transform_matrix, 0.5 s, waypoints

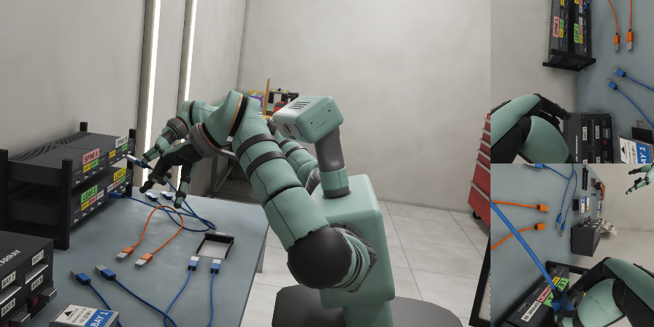R 634 -152 184, 70 4 -71, -6 100 0, 6, tips 13 26 104, 14 52 105, 5 38 53. L 446 346 261, 28 41 -87, -82 57 0, 60, tips 13 10 103, 13 -88 104, 5 -37 63. Base. Camera 204 1256 561, 10 -97 -23, -98 -13 11
right matrix: -0.708 -0.060 0.704 0.634 -0.042 0.998 0.043 -0.152 -0.705 0.001 -0.709 0.184; gripper: 0.006; thumb: 0.013 0.026 0.104; index: 0.014 0.052 0.105; middle: 0.005 0.038 0.053
left matrix: -0.498 -0.820 0.282 0.446 -0.712 0.572 0.407 0.346 -0.495 0.002 -0.869 0.261; gripper: 0.060; thumb: 0.013 0.010 0.103; index: 0.013 -0.088 0.104; middle: 0.005 -0.037 0.063
base: 0.000 0.000 0.000

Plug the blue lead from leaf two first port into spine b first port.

right matrix: -0.710 0.001 0.705 0.675 0.002 1.000 0.000 -0.183 -0.705 0.001 -0.710 0.171; gripper: 0.000; thumb: 0.015 0.042 0.099; index: 0.016 0.037 0.100
left matrix: -0.499 -0.820 0.281 0.448 -0.712 0.572 0.407 0.346 -0.495 0.003 -0.869 0.260; middle: 0.005 -0.036 0.063
